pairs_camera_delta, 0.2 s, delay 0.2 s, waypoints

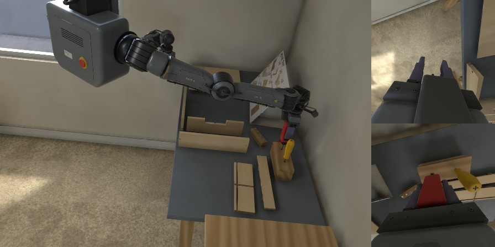R 468 42 1679, -8 79 61, -6 61 -79, 46. L -120 -323 2190, -9 79 61, 87 36 -34, 42. Base. Camera 1192, 8 -79 -61

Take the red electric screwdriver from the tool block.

R: position x=+6 y=-53 z=-39 rotation rx=-0.3 ry=-0.2 rz=-0.5 grip=-10 | L: position x=+1 y=+0 z=+0 rotation rx=+0.0 ry=-0.1 rz=+0.1 | base forward=+0 left=+0 turn_left=+0.0
